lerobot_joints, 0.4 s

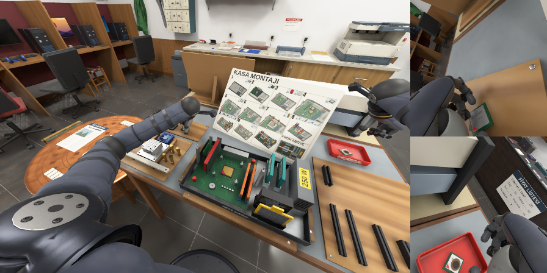R joints 96 25 -95 44 -120 83 -104, 747 -343 898, 0 1 -100, 56 -83 0, 25, tips 17 19 106, 16 75 108, 6 44 74, -10 40 66, -21 39 60. L joints 53 48 -46 101 26 -104 57, 573 368 809, -13 22 -97, -83 -55 -1, 28, tips 16 -17 106, 16 -77 108, 6 -43 74, -10 -40 66, -22 -40 60. Torso joints 545. Base. Camera 125 36 1262, 66 32 -68, 44 -90 0
{"right_j1.pos": 96.4, "right_j2.pos": 24.9, "right_j3.pos": -95.1, "right_j4.pos": 43.6, "right_j5.pos": -119.7, "right_j6.pos": 82.7, "right_j7.pos": -104.1, "right_grip.pos": 26, "right_thumb_x.pos": 16.6, "right_thumb_y.pos": 19.1, "right_thumb_z.pos": 106.4, "right_index_x.pos": 16.3, "right_index_y.pos": 74.6, "right_index_z.pos": 107.8, "right_middle_x.pos": 6.2, "right_middle_y.pos": 43.6, "right_middle_z.pos": 74.3, "right_ring_x.pos": -10.1, "right_ring_y.pos": 40.3, "right_ring_z.pos": 65.9, "right_little_x.pos": -21.4, "right_little_y.pos": 38.8, "right_little_z.pos": 59.6, "left_j1.pos": 52.7, "left_j2.pos": 47.7, "left_j3.pos": -46.4, "left_j4.pos": 100.9, "left_j5.pos": 26.3, "left_j6.pos": -104.4, "left_j7.pos": 57.1, "left_grip.pos": 29, "left_thumb_x.pos": 15.7, "left_thumb_y.pos": -17.4, "left_thumb_z.pos": 106.4, "left_index_x.pos": 16.0, "left_index_y.pos": -76.7, "left_index_z.pos": 107.8, "left_middle_x.pos": 5.7, "left_middle_y.pos": -43.4, "left_middle_z.pos": 74.5, "left_ring_x.pos": -9.9, "left_ring_y.pos": -40.3, "left_ring_z.pos": 66.0, "left_little_x.pos": -21.6, "left_little_y.pos": -39.5, "left_little_z.pos": 59.8, "t1.pos": 545.3, "forward.pos": 0.0, "left.pos": 0.0, "turn_left.pos": 0.0}

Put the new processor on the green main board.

{"right_j1.pos": 96.4, "right_j2.pos": 24.8, "right_j3.pos": -95.1, "right_j4.pos": 43.6, "right_j5.pos": -119.7, "right_j6.pos": 82.7, "right_j7.pos": -104.1, "right_grip.pos": 26, "right_thumb_x.pos": 16.8, "right_thumb_y.pos": 19.0, "right_thumb_z.pos": 106.4, "right_index_x.pos": 16.2, "right_index_y.pos": 75.1, "right_index_z.pos": 107.8, "right_middle_x.pos": 6.2, "right_middle_y.pos": 43.6, "right_middle_z.pos": 73.9, "right_ring_x.pos": -10.2, "right_ring_y.pos": 40.6, "right_ring_z.pos": 65.3, "right_little_x.pos": -21.1, "right_little_y.pos": 38.8, "right_little_z.pos": 59.7, "left_j1.pos": 52.3, "left_j2.pos": 47.6, "left_j3.pos": -46.5, "left_j4.pos": 100.8, "left_j5.pos": 26.1, "left_j6.pos": -104.0, "left_j7.pos": 57.3, "left_grip.pos": 28, "left_thumb_x.pos": 16.1, "left_thumb_y.pos": -19.4, "left_thumb_z.pos": 106.3, "left_index_x.pos": 16.4, "left_index_y.pos": -74.7, "left_index_z.pos": 107.8, "left_middle_x.pos": 5.5, "left_middle_y.pos": -43.5, "left_middle_z.pos": 74.1, "left_ring_x.pos": -10.0, "left_ring_y.pos": -40.4, "left_ring_z.pos": 66.1, "left_little_x.pos": -21.4, "left_little_y.pos": -39.5, "left_little_z.pos": 59.9, "t1.pos": 545.3, "forward.pos": 0.0, "left.pos": 0.0, "turn_left.pos": 0.0}
